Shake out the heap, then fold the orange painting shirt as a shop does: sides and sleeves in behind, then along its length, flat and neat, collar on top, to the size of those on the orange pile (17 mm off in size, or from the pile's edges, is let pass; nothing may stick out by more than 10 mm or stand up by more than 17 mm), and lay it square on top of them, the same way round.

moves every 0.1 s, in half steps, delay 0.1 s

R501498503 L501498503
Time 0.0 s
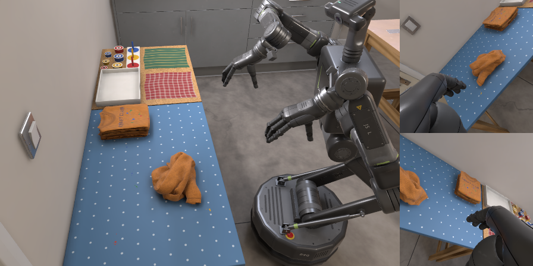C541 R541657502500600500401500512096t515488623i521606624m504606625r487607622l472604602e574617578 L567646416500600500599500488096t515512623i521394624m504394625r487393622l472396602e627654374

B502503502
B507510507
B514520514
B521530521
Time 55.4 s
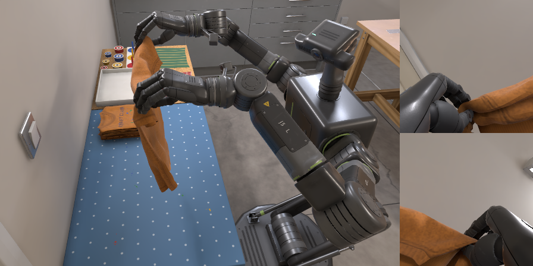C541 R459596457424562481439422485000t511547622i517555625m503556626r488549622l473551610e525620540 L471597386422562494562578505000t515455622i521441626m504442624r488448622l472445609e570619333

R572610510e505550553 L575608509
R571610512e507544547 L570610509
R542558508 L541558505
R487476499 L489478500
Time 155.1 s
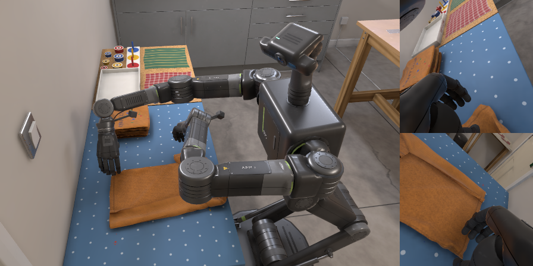C541 R426716448500600500522500403040t515520624i521574625m504575625r488575622l473576610e485666505 L493715480500600499548499412040t515480624i521426625m504426625r487425621l472423609e501654381

R502520495 L501532507e504558506
R502522496 L501528503e505544502
R502518501 L503520499e506536501
R504514500 L503514499e505530498
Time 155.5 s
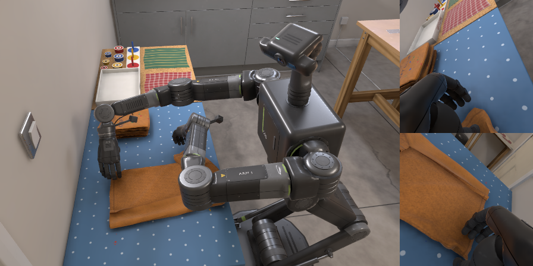C541 R426721447500600500522500403040t515520624i521574625m504575625r488575622l473576610e486669504 L492722483500600500549500413040t515480624i521426625m504426625r487425621l472423609e502666383

R504508500 L501508498e503518499
Le501504498
hold
hold
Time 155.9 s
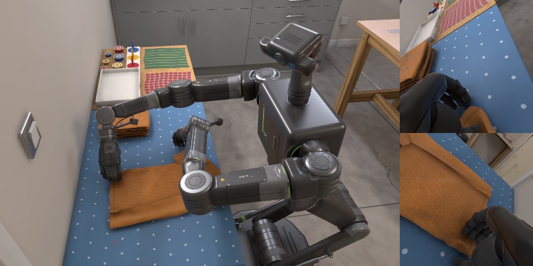C541 R426724447500600500522500403040t515520624i521574625m504575625r488575622l473576610e486670504 L492724483500600500549500413040t515480624i521426625m504426625r487425621l472423609e503670383

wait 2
R502498496 L502498496
hold
R503496497
hold
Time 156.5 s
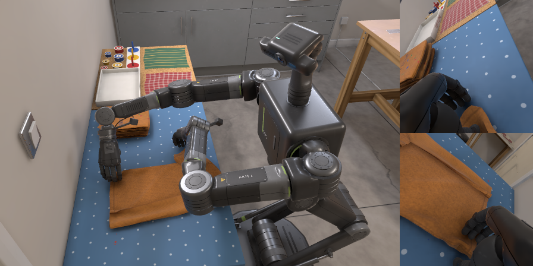C541 R426724447500600500522500403040t515520624i521574625m504575625r488575622l473576610e486670503 L492724483500600500549500413040t515480624i521426625m504426625r487425621l472423609e503669382

hold
hold
hold
R503500497 L503502499
R503504497 L503504499
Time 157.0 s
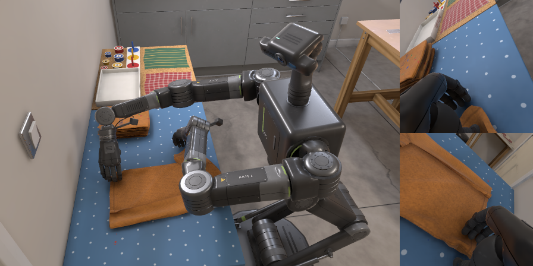C541 R426724447500600500522500403040t515520624i521574625m504575625r488575622l473576610e486670503 L492724483500600500549500413040t515480624i521426625m504426625r487425621l472423609e503669382

R503504499 L503504499
R503504499t500501500r500496500l500497500 L503504497t500498500i500501500r500505500l500505500
R503504497t501508499i500497500m500498500r500494500l500495500 L502504495t501488498i500506499m500503499l500506500
R502504495t500502500i500499500r500498500l500499500 L503504493t501496500i500505500m500504500l500503500
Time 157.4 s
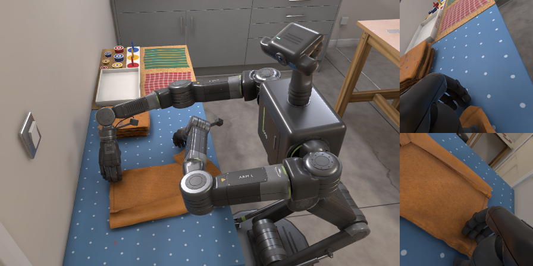C541 R426724447500600499523500403039t515520624i521574625m504574625r488573622l473575610e486670503 L492724483500600500549500413039t514480624i521426625m504426625r487428621l472425609e503670382

R503504493t500503500i500496500m500496500r500498500l500498500 L503504493t501497500i500501500m500501500r500502500l500503500
Rt500506499m500499500r500498500l500497500 L505504494t501490498i500505499m500503500r500503500l500503500
R504504495t500500501i500500501m500499501l500499500 L505504494t502478493i500512497m500506498l500504500
R504504495t500503501i500497501m500497501r500495500l500495500 L505502494t503471490i500516496m500509498r500503500
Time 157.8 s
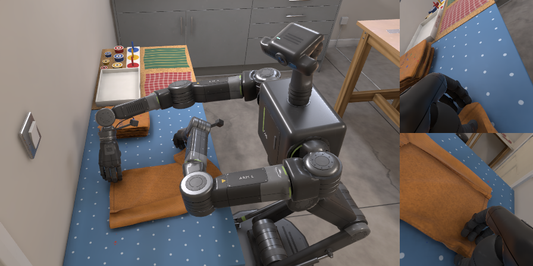C541 R426724446500600499523499403029t515526624i521570625m504570624r488569622l473571610e486670502 L493725482500600500549500413025t515471622i521432624m504429625r487432621l472430609e503670381

R502504495t500502501i500497501m500497501 L504502495t503477491i500513496m500508498r500503500l500503500
R503504493t500505500i500496500m500496500r500494500l500495500 L504500495t502487495i500509497m500507499r500505500l500504500
Rt500505500i500495500m500496500l500496500 L505502494t502488495i499511497m500506499r500505500l500505500
R504504495t500505500i500495500m500496500r500495500l500495500 L503502493t502488495i499512497r500504500l500505500
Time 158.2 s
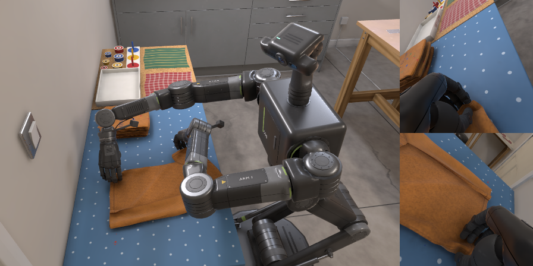C541 R427724444500600499523499403021t515529625i521565625m504565625r488564622l472567610e486670502 L493725481500600500549500413000t517453618i521439623m504439623r487436621l472434610e503670381

R504504495t500505500m500496501 L503504493t502487494i499514496m500505499r500504500l500504500
R504504495t500505499i500495500m500496500r500495500l500495500 L504504491t502486494i500515495r500504500l500504500
R502504496t500505500i500496500m500496500 Li499516495m500505499
R502506496t500505500i500495500m500495500r500494500l500494500 L506504492t502486493r500503500l501503500
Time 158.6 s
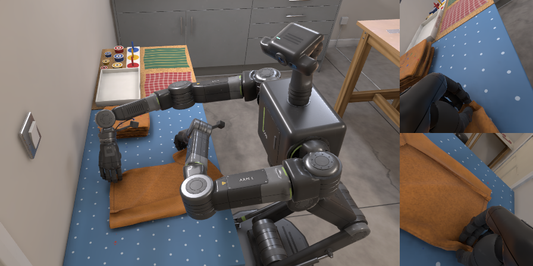C541 R427724443500600499523499403011t515534624i521559625m504561625r488559622l472561610e486670501 L494725480500600501549501413000t517451618i521439624m504442623r487441621l472439610e503670379

R503506497i500495500r500494500l500494500 L506506492t502486493i499518494m500505499
R503504497t500505500i500495500m500496500r500494500l500494500 L504506491t502485493m500505499r500502500l500502500
Rt500505500i500495500m500495500r500494499l500494499 Lt502484492i500519493m500505498r500502500l500502500
Rt500506500i500494500r500494499l500494499 L504504495t502484492m500506498r500502500l500502500
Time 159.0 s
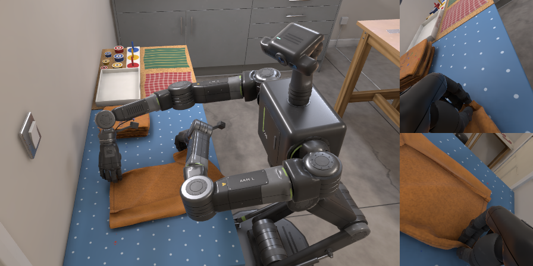C541 R427724442500600499523499403002t515538625i521554626m504556625r487552622l472554610e486670501 L494725479500600501549501413000t517451619i522439625m504443624r487444621l472442610e503671378

Rt500508499i500494499m500495500 Lt502484492i498520493r500502500
Rt500504498i499498499m500494499r500498500 Lm501506498l500501500
Rm500494499 Lt502483491r500501500l500501500
Rt500515495i499492497m500497498 Lt502482490i499521492m501506497r500502500l500502500
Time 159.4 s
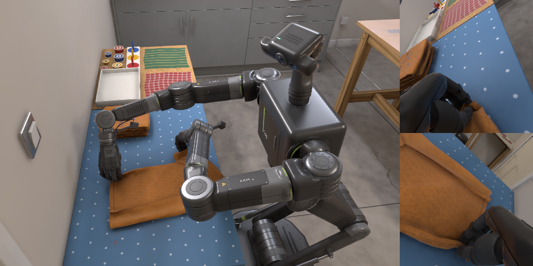C541 R427724442500600499523499403001t515537626i521553626m504552626r487547621l472549609e486670501 L494724479500600501549501413000t516451619i521439626m504444624r487446621l472444610e503670378

Rt502528489i499485494m500495496
Rt504539482i498479491m501492495 Lm500507497
Rt504539481
Ri497479490 Lt502481490
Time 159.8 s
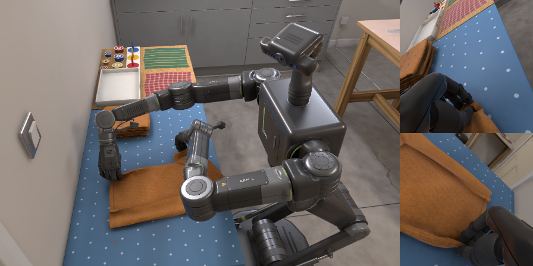C541 R427724442500600499523500403000t516539625i522553626m504553625r487547621l472549609e486670501 L494724479500600501549501413000t517451619i524441626m504445624r487448621l472445610e503670378

Ll500501500
hold
Lr500501500
R502506501
Ri498478490
L503502497498502499500
R503502499503500499500 L504492495
R503496497 L505480494500504500500
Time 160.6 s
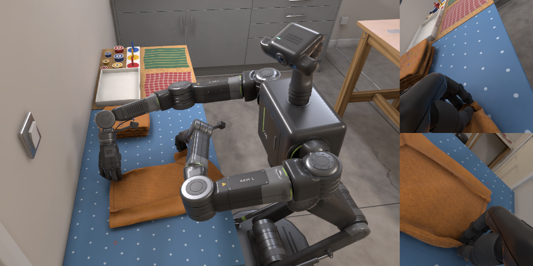C541 R427724442500600499523500403000t515539626i521553626m505553626r487547621l472549609e486670501 L494724479500600501549501413000t517451620i524440626m504445624r487449621l472446610e503670378

R502492495504500502500 L504468491502506501500
R503488493504500502500 L504464486503506503500
R505484494504500502500 L505462485503506503500
R506484492504500500500 L507464484504508502500
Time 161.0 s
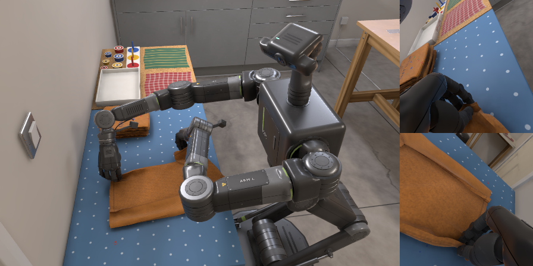C541 R427723442500600502523502403000t515539625i521553626m505553626r487547621l472549609e486669500 L495719477499600501546502411000t517451620i525440626m504445624r487449621l472446610e503667376

R504484491504500500500 L506464481504508502500
R505486489504500500500 L506464476504508502500
R505486489505500502500 L506468472504510502500
R505486489505500502500 L507470470505510502500
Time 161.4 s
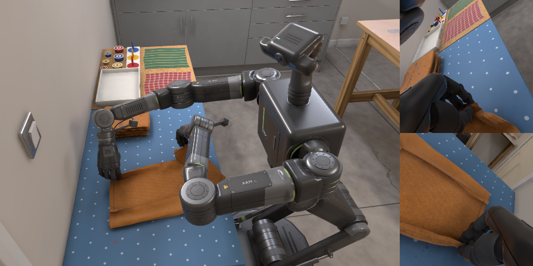C541 R427720440500600505523505403000t515539625i521553626m505553626r487547621l472549609e485667499 L496712473498600504541505409000t517451620i525440626m504445624r487449621l472446610e504664370

R506486487505500502500 L508468467507510503500e510484452
R507486485506500501500 L510470458508510501500
R506486483508500501500 L511472455508512501500
R506488483508500501500 L511474450508512501500
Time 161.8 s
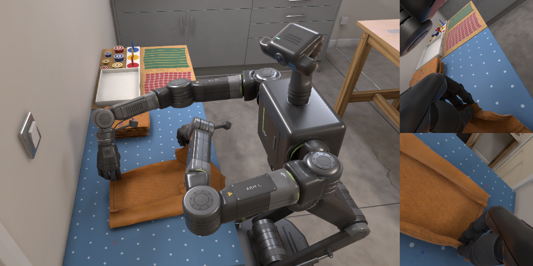C541 R428718438498600509523509403000t515539625i521553626m505553626r487547621l472549609e485665497 L497706467496599509533510406000t517451620i525440626m504446624r487449621l472446610e506661360

R506488481508500501500 L511476446508512501500m501506497
R506490481507500503500 L514480445510512502500
R506492481507500503500 L513486447508514501500
R507496484508500501500 L512492448508514501500
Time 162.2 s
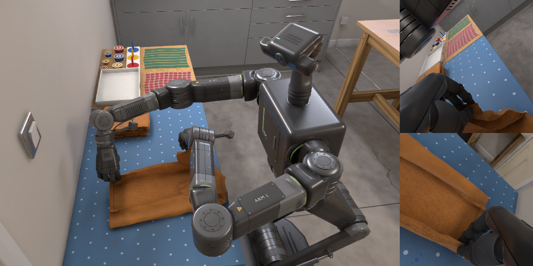C541 R429716434497599515522515404000t515539625i521553626m505553626r487547621l472549609e485663493 L499701456495599516525517405000t518451620i525440626m504445624r487449621l472446610e512660347

R508498482508500501500 L511500450508512501500
R507500479510500502500 L512508448506512501500e542510446
R507500479510500502500 L510514448506512501500e543508449
R507502479510500502500 L511516450507512499500e545516452
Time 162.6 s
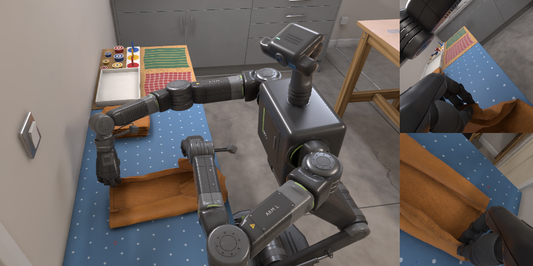C541 R430716430496598521522521405000t515539625i521553626m505553626r487547621l472549609e485662488 L501701445496597522515523404000t518451620i525440626m504445624r487449621l472446610e521662335

R506506481510500502500 L512520453507512499500
R506504483507500503500 L511520455506512501500
R507506484507500503500 L510522458504512500500
R507504485510500502500 L508520462504510500500
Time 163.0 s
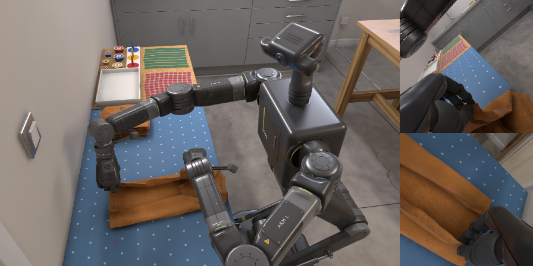C541 R431717426494596528522528406000t515539625i521553626m505553626r487547621l472549609e486661481 L504705434498596528507528404000t518451620i525440626m504445624r487449621l472446610e531666325

R506506487510500502500 L507522466506510501500
R506506487508500501500 L508524468506510501500
R505508489507500503500 L508524473504508500500
R504510491509500504500 L507526475503508499500
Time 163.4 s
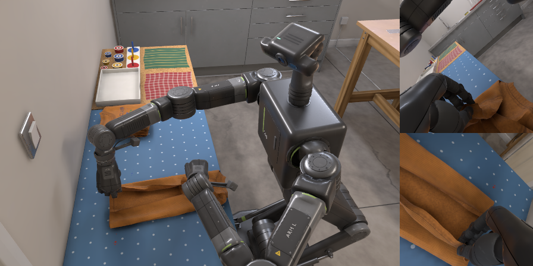C541 R431718423493594534521535409000t515540625i521553626m505553626r487547621l472549609e488660474 L505710427500595532500532405000t518451620i525440626m504446624r487449621l472446610e539671320

R504512491508500501500 L505526478503508499500
R504510491506500501500 L506524483504506500500
R505508494507500503500 L506522483504504500500i495521492
R506506496505500502500 L506518487503504499500
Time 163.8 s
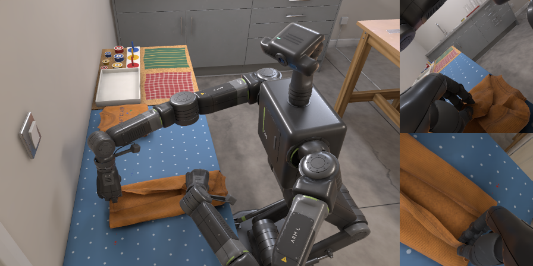C541 R432721421492592539521540411000t515540625i521553626m505553626r487547621l472549609e491661466 L506715422502594535495535407000t518451620i525440626m504446624r487449621l472446610e544675318

L502508495
Lt502481490m501507497
Li498522491
Ll500501500
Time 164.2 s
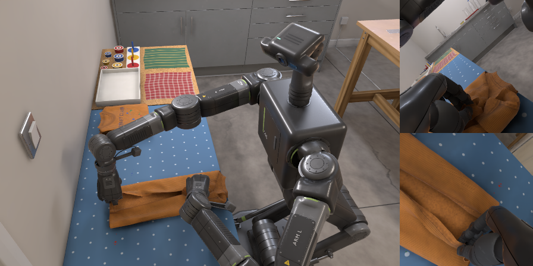C541 R432722420491591541520542412000t515540625i521553626m505553626r487547621l472549609e492661463 L507718420503593536494536407000t517450620i522440627m504446624r487449621l472446610e546677318

Lr500501500
hold
L502498505
hold
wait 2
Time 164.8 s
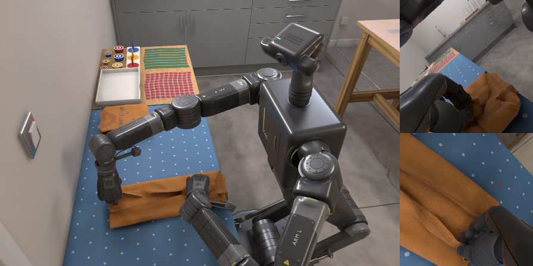C541 R432722420491591541520542412000t515540625i521553626m505553626r487547621l472549609e492661463 L507718420503593536494536407000t517450620i523440627m505445624r487449621l472447610e545677318

R504498502496500498500t504536482i498479490
R504496502492500499500t503527489i499485494m499493497r500502500l500502501 L502498501t500491496i497516494m500504498r500497500l500497500
R503496503490500498500t501506496i500502499m499502499r500507500l500509501 Lt498506502i498507497m500499500r500494500l500495500
R502494505488500497500t499501499i499500499m499500500l500506500 L502498501t498514504i498502499m500496501r500492500l499492500
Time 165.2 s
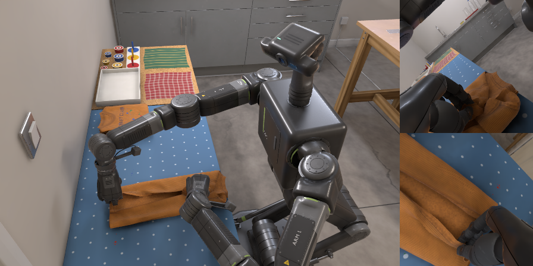C541 R432722419492592539521540411000t516540625i522553626m505553626r487547621l472549609e491661464 L507718420503593536493536407000t517451620i523440627m504445624r487449621l472447610e545677318

R504494502488500497500t499493499i498506499m500507500r500510500l500510500 Lt498518505i499500499m500493501r500492500l500493500
R504496502487500499500t499496500i499501499m500503500r500504500l501503500 L503498499t499515504i499499500m500495501r500496500
R503496503487500499500t500491500i499507499m500508500r500507500l500507500 Lt500509501i500495500m500495500r500495500l501494500
R503494503488500497500t500497500i500502500m500502500r500503500l501502500 L500498500t500502500i500498500m500499500r500498500l500497500
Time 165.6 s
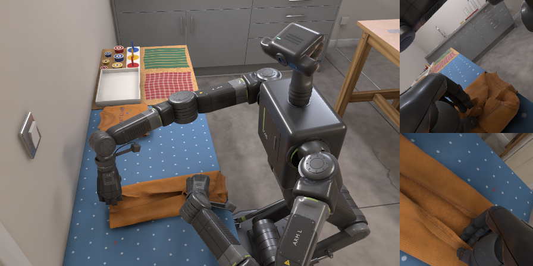C541 R432722419493595530521531407006t515536624i521558625m504557625r487557621l472559609e489662471 L507718419503593536493536407014t515468625i521440626m504439625r487440621l472438609e546677318

R504494502488500497500t500493500i500507500m500507500r500508500l500507500 L500496500t500502499i500495500m500496500r500495500l500495500
R504496502487500499500t500498500i501502500m500502500r500503500l500503500 Lt500500499i500498500m500499500r500498500l500498500
R503496503487500499500t500493500i500507500m500507500r500508500l500508500 Lt500504500i500495500m500495500r500495500l500495500
R503496503488500497500t500498500i500502500m500502500r500502500l500503500 L502498501t500502500i500498500m500498500r500498500l500498500
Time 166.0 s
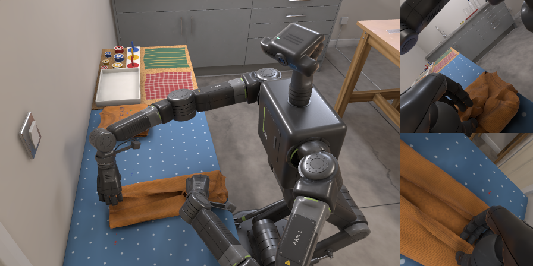C541 R432721419495597522522522405018t515530624i521563625m504563625r487563621l472565609e487664476 L507718419503593536494536407019t515470624i521436626m504436625r487436621l472433610e546677317

R501496503488500497500t500493500i500507500m500507500r500507500l500507500 L503498499t500505500i500495500m500495500r500495500l500495500
R501496503490500498500t500495500i500505500r500505500l500505500
R504496502494500499500m500505500l500505500 Lt500503500
R504496502
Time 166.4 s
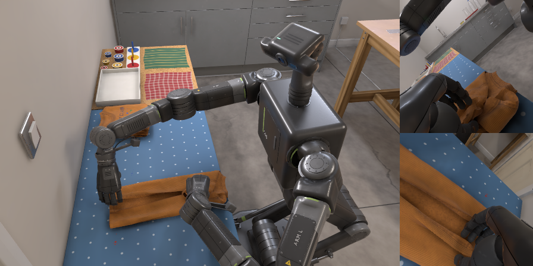C541 R432721419497599514522515404031t515524624i521570625m504570625r487571621l472572609e487665480 L507718419503593536493536407029t515475624i521431625m504431625r487431621l472429610e546677317

hold
hold
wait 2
R503498503
R502500505
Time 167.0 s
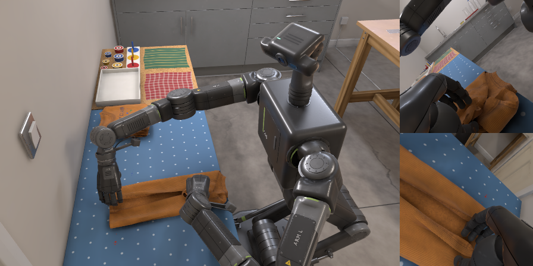C541 R432721419497599514522514404033t515523624i521571625m504571625r487572621l472574609e487666480 L507718419503593536494536407030t515475624i521431626m504431625r487430621l472428610e546677317

hold
hold
hold
R504498502492500499500 L501496498497500501500t500501500m500499500r500499500
R504498502482500496500t500499500i500501500r500501500l500501500e496508518 L502494496495498502500i500499500l500499500e495484496
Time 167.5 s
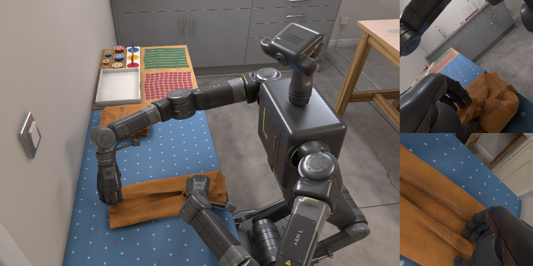C541 R432721419497599514522515404033t515523624i521571625m504571625r487572621l472574609e487666481 L507718419503593536493536407030t515475624i521431626m504431625r487430621l472428610e546677317

R502500501478500495500 L502492495493496501500
R502498496476500496500i500501500m500501500 L501490494491496500500t500502500i500498500m500499500r500498500l500498500
R504500491478500495500 L501488492488494501500
R506500487480500495500t501498500i500501500m500502500r500501500l500501500 L500486489488494501500t500502500i500498500m500498500r500498500l500498500
